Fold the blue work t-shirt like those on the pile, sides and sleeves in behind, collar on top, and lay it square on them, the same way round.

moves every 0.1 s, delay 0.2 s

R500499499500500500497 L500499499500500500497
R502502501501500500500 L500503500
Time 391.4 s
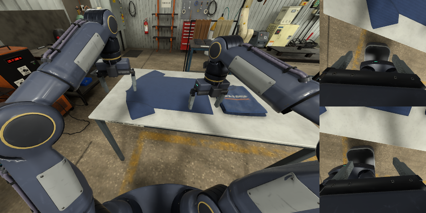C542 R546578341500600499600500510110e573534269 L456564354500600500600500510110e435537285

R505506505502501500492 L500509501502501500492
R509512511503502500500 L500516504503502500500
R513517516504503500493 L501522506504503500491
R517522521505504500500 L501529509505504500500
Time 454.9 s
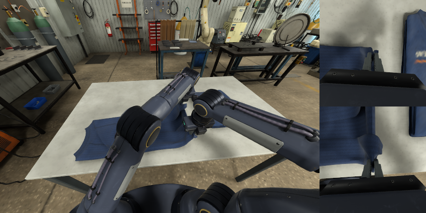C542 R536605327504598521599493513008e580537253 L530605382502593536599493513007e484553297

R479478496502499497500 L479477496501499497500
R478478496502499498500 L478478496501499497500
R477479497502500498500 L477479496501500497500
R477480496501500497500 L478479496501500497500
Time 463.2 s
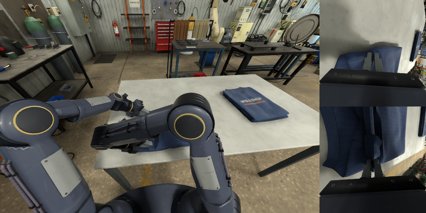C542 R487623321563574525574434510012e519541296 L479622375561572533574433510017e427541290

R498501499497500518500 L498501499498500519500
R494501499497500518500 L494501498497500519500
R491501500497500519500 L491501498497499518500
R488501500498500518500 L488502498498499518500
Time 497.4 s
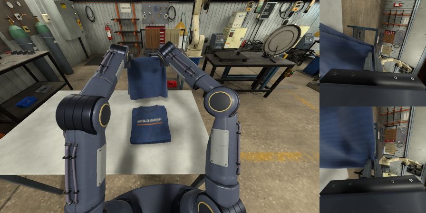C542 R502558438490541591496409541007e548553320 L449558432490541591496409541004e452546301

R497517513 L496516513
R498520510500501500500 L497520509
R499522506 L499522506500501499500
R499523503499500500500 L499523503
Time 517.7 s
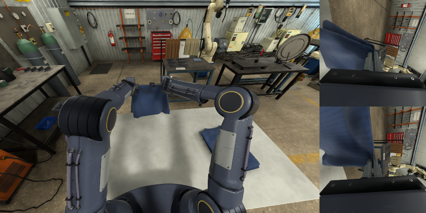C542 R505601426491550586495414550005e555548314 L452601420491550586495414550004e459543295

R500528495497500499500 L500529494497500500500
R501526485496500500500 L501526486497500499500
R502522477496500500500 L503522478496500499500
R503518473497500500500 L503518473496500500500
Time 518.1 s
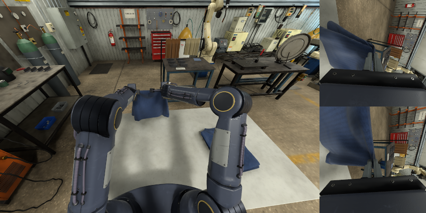C542 R505614424491554584494416554005e553551317 L452614419491554584495416554004e460546299

R503517472496500500500 L503517471496500500500
R503516472495500499500 L503516471496500500500
R503515470495500499500 L503514471495500500500
R503514468495500499500 L503513469495500499500
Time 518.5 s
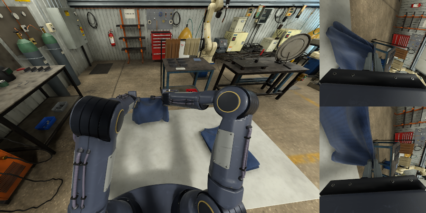C542 R506622414491559580494419559005e554549314 L453622408492559580494419558004e463544296

R503511469496500500500 L502512469495500499500
R502512469495500500500 L503512469495500500500
R503513469495500499500 L503512469495500500500
R503514471495501499500 L503514470496500500500
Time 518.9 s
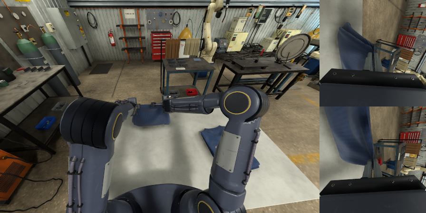C542 R508629399492565576493424565005e557545309 L455629394492565575493424565004e465540289

R503516471495501499500 L503516471496500499500
R502518472495500500500 L502518472495500499500
R502519473496500500500 L502519473495500499500
R503521473495500500500 L503521473495500500500
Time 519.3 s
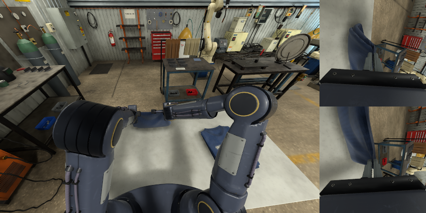C542 R509635388493570571493429570005e558543306 L456635382493570571493428569004e466539285

R503521473495500499500 L503521474495500500500
R503522474495500499500 L503521475495500500500
R502522475495500499500 L502522475495500499500
R502522475495500500500 L502522475495500499500
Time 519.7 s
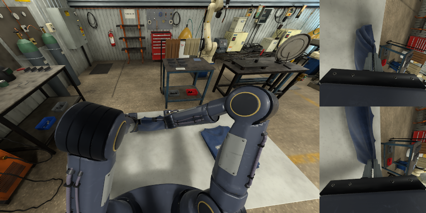C542 R510643378493574567493433574005e558543306 L457643373493574567493433574004e468539284

R502522475495500500500 L502522475495500499500
R502523475495500499500 L502522475495500500500e509505505
R502522476495500499500 L502522476495500500500e510506506
R503522476495500499500 L502522476495500499500e508507507
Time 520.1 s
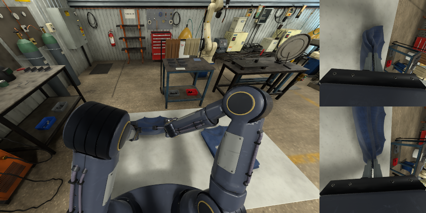C542 R511653368494579561492438578005e557545309 L458653363494579562492438578004e470540285

R503523475494500500500 L502523475494500499500e505507509
R502524476494500500500 L502523475494500499500e505507510
R502524476494500499500 L502523476494500499500e505509512
R502524476494500499500 L502524476495500500500e506510513
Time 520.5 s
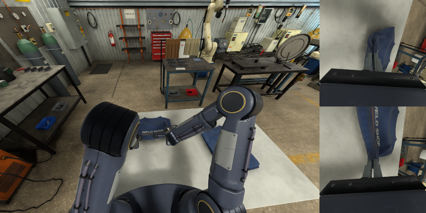C542 R512664357494584554492445583004e555549314 L459664351495584554491445583004e474544289

R502523476495500499500 L503524476495500500500e506511513
R503523477495500500500 L503523477495500499500e506512514
R503523476495500500500 L502523477494500499500
R502524476494500499500 L502524477494500499500
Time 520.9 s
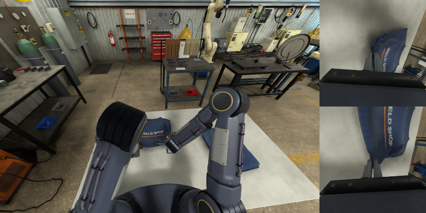C542 R513673348495587549491451587004e554553319 L460673343495587549491451587004e477547293

R502524477495500499500 L502524477495500499500
R502523479495500499500 L502522478496500499500
R501521482496500500500 L502520482496500500500
R501518485497500500500 L501519484496500500500
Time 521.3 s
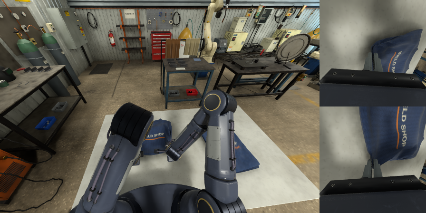C542 R514685338496591541491459591004e551563329 L461685332496591542490458590003e481556301

R501516487498500500500 L501516487e509517511
R501512490498500500500 L500512490498500499500e507513507
R501507493 L500508493e504509505
R500503496 Le500504503
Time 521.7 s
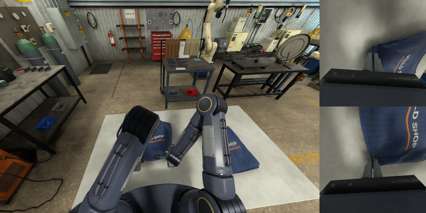C542 R514692333496592538491462592004e551570333 L462692327496592538490462592003e484561305

L500501498
hold
R500500499
hold
hold
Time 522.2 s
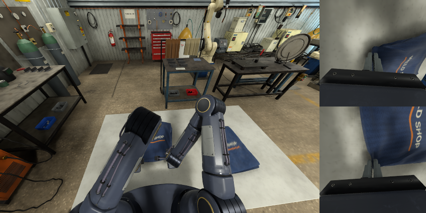C542 R515693332496593538491462592004e550572335 L462693327496593538490462592004e486564306

hold
hold
hold
hold
R500500499500500500514 L500500499500500500514
R500500499500500500512 L500500499500500500512
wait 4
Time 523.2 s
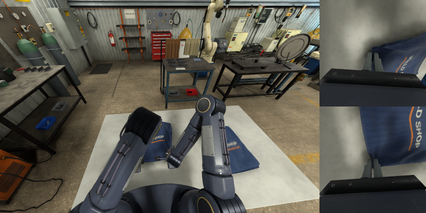C542 R515693332496592538491462592012e551573335 L462693326496593538490462592013e486564306

hold
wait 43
R499499499500500499514 L499499499500500500514
hold
R500497499499500500522 L500497499500500500522
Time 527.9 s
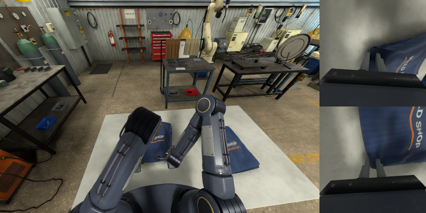C542 R515693332496593538491462592016e550573335 L462693326496593537490462592016e486564306

R500492497498500500500 L500492497498500500500
R501486495496500500500 L500486495496500500509
R500480496495499499500 L500480496494500499500
R500479498494500499500 L500479498494500499500
